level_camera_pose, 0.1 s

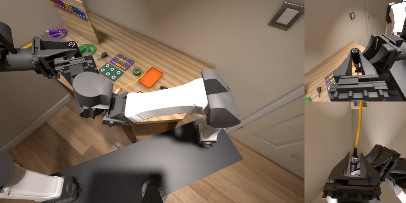R -227 290 307, -39 -18 90, -91 -10 -41, 33. L -221 230 302, 91 25 33, 29 17 -94, 22. Camera 689, 0 87 49, 100 0 0
R443573327461482590409490459033 L445557325591525533529517406022

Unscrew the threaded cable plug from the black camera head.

R443572327444479580419493442033 L445558325591525533529517406012
